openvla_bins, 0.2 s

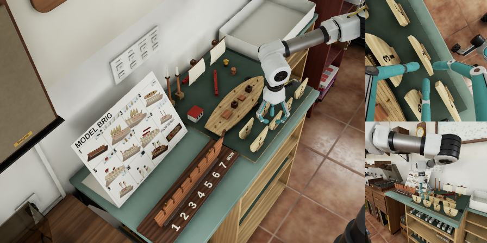R 346 -11 1569, 13 56 82, -12 83 -55, 29, tips 0 -21 199, 18 10 199, -18 10 199. Base. Camera 2112, -6 -64 -76

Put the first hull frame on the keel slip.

128 133 135 128 128 128 42 128 128 128 128 128 128 128 128 128 128 128 128
